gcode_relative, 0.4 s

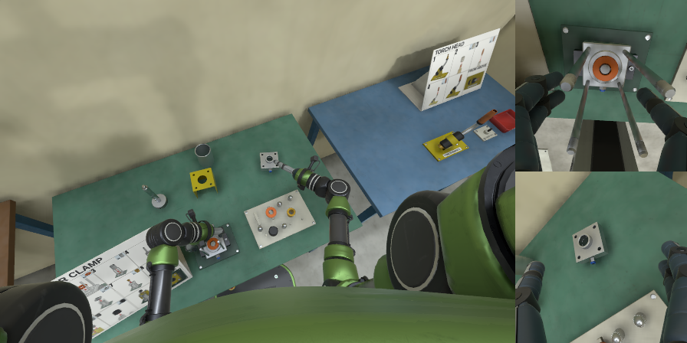R 507 -235 147, 73 11 -68, -25 -88 -41, 126, tips 0 -75 146, 12 74 147, -12 74 147. L 286 135 135, 1 0 -100, 21 -98 1, 82, tips 0 50 146, 12 -49 147, -12 -49 147. Base. Camera 93 -12 1001, 44 -8 -89, -19 -98 0

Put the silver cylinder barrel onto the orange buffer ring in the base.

T1 G91 G1 X-0.3 Y0.0 Z0.2
T2 G91 G1 X56.9 Y14.4 Z51.2 A-0.9 B-8.1 C-2.7 S88.0
